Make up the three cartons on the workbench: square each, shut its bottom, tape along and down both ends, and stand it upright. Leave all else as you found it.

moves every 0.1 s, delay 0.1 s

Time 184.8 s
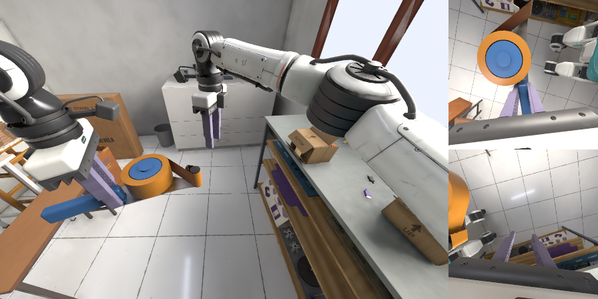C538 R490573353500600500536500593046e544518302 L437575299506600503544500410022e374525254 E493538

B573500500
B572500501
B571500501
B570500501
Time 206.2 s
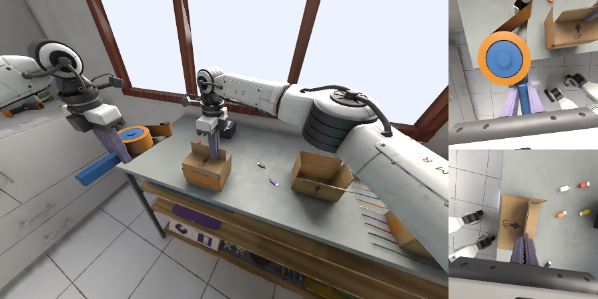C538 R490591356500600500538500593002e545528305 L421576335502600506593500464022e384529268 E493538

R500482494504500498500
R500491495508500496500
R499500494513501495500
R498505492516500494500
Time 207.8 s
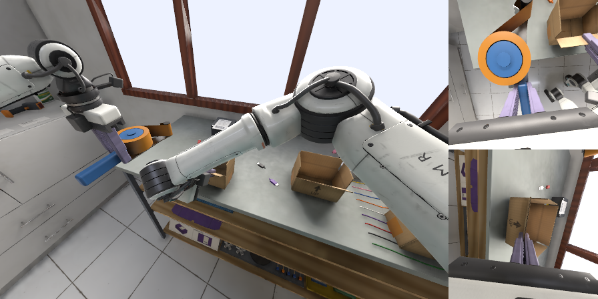C538 R488599343529565571525424560002e536520301 L421576335502600506593500464022e384529268 E493538

hold
R500500500500500500500
hold
R500500499500500500523
hold
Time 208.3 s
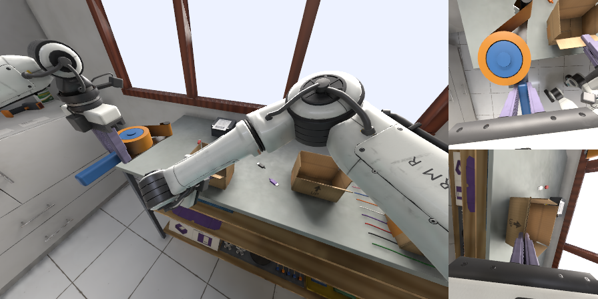C538 R488600342529562573523422558002e534521300 L421576335502600506593500464022e384529268 E493538

hold
R500500500
hold
hold
R499498497
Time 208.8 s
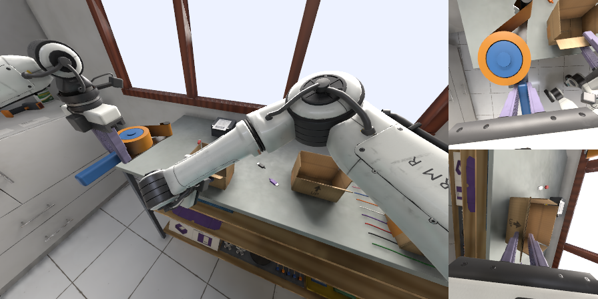C538 R488600342529562573524422558025e534521300 L421576335502600506593500464022e384529268 E493538

R495488486
R490476474
R488468471
R490463475
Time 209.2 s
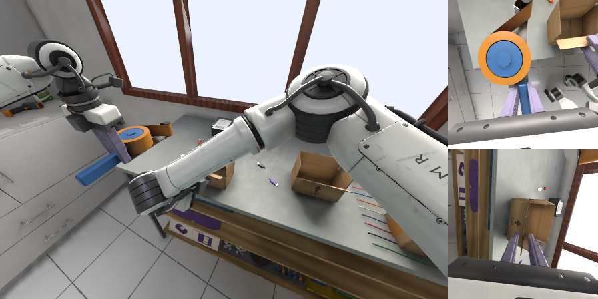C538 R486594337529562573524422558025e532518299 L421576335502600506593500464022e384529268 E493538

R494455484
R498451490499501500521e504468488
R506459490496501501500e513466489
R513471487492500503500e524468491 L501498498502501499500
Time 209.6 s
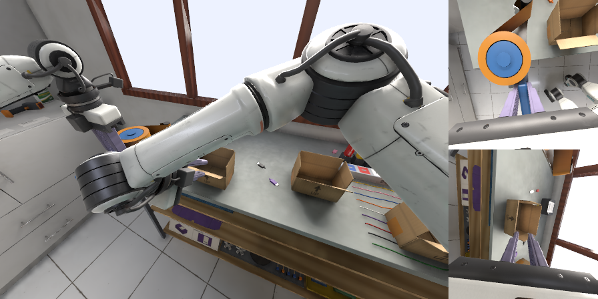C538 R483578329529562573524422558025e532507294 L421576335502600506593500464022e384529268 E493538

R523486483486500506500e538479500 L506497491502508499500
R530497480482500507500e550492508 L511495482501516500500
R533503478480500507500 L513494478501519500500
R533504477479500508540 L513494477501519500500
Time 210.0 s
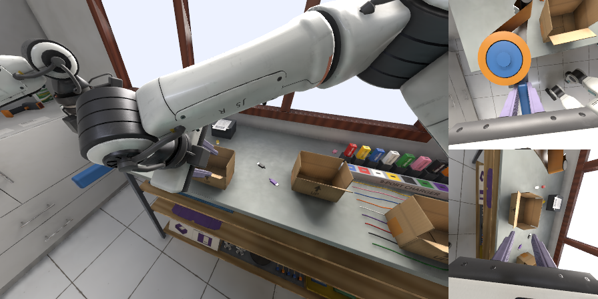C538 R492568322523577559529436571046e548498294 L424575331504600507588500453022e382529266 E493538

R533503477479500508540 L513495477501519499500
R534502477480500507540 L513495477501519499500
R533502477480500507540 L513495477501519499500
R533501477479500508522 L513495477501519500500
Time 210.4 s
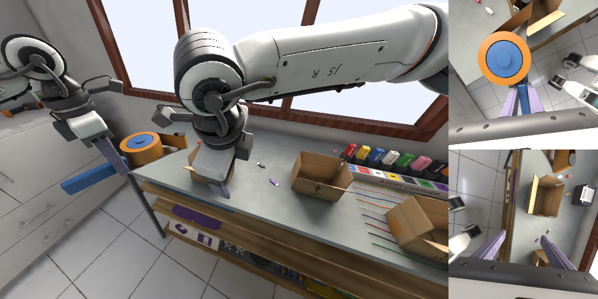C538 R506569312513594533534465587106e572502296 L429574321506600507571500430022e379530262 E493538

R533501477479500508500 L513495477501519500500
R531500478481500507500 L512495479500518499500
R519500486488500503500 L507496487500511499500
R506500495 L503498496
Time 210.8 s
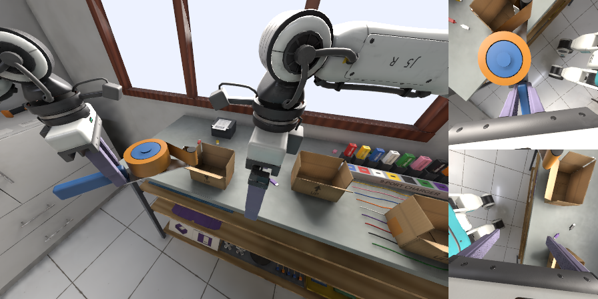C538 R520569302500600504536496593128e594511293 L435572311507600505548501412022e377530260 E493538

L500499500
R500500500500500500500
hold
R500500500
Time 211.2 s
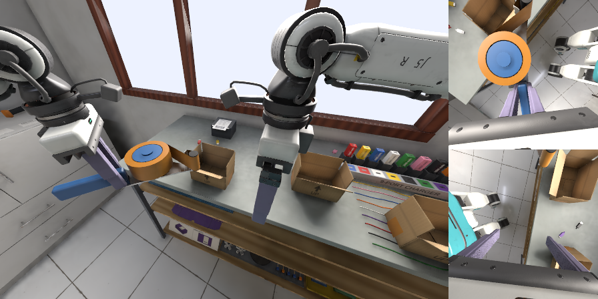C538 R522569300500600500536500593128e596512292 L435572310508600504545500411022e377530260 E493538

hold
hold
hold
L500498499
hold
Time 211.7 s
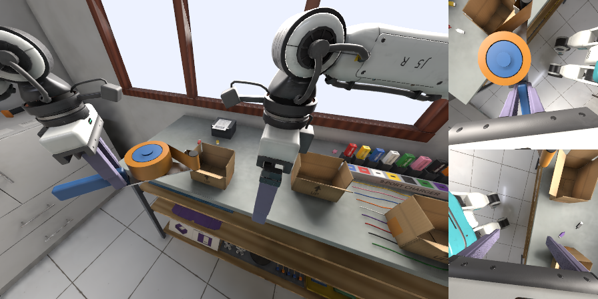C538 R522569300500600500536500593128e596512292 L435572310508600504545500411022e377530260 E493538

L500498500501500498500
hold
hold
B501500497
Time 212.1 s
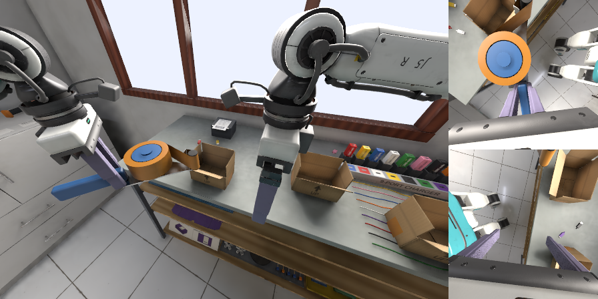C538 R522569300500600500536500593128e596512292 L435572310509600505545500411022e377530259 E493538

B503500489
B506500478
L501499501500501500500 B509500466
R501500500 B512499455
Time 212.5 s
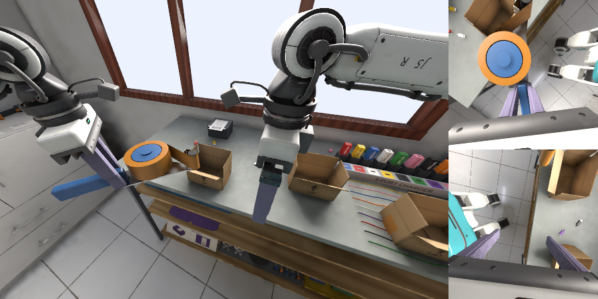C538 R522569300500600500536500593128e596512293 L435572310509599505545500411022e377530259 E493538

B514499445
L502498500 B516499437
R501500500 B518499431
B519499427
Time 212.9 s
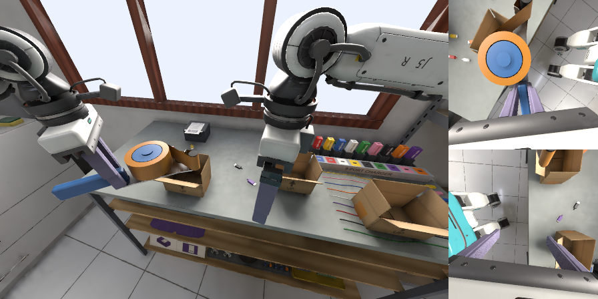C538 R522569300500600500536500593128e598512291 L435572310508600504545500411022e378530264 E493538

L501499501 B520499424
B520499423
B520498424
B519498427
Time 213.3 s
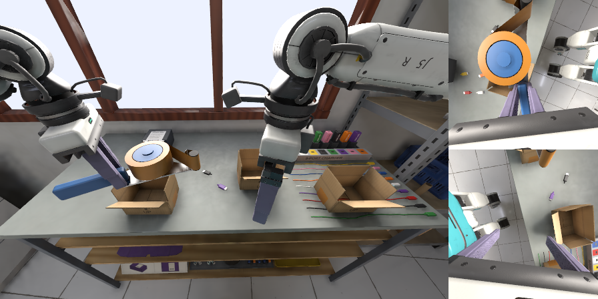C538 R522569300500600500536500593128e598512290 L436572310508600504545500411022e379530265 E493538

B517499432
B516499439
B514499447
B511500456
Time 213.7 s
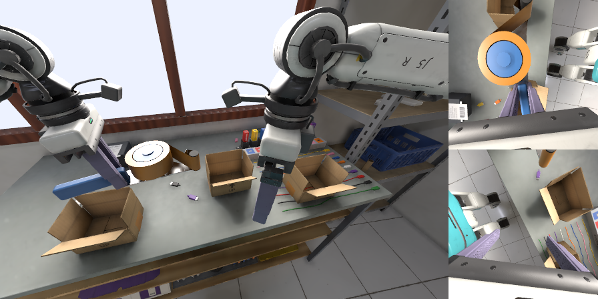C538 R522569300499600500536500593128e596512292 L436572310508600504545500410022e377530260 E493538

L500498499 B508500467
B506500478
L499498499 B503500489
R499500500 L499499500501499499500 B500500490
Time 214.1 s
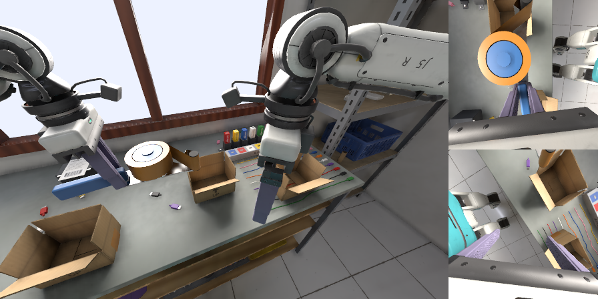C538 R522569300499600500536500593128e597512292 L435572310508600504545500410022e377530261 E493538

B499500478
L501498500 B500500465
B501500464
B500500478
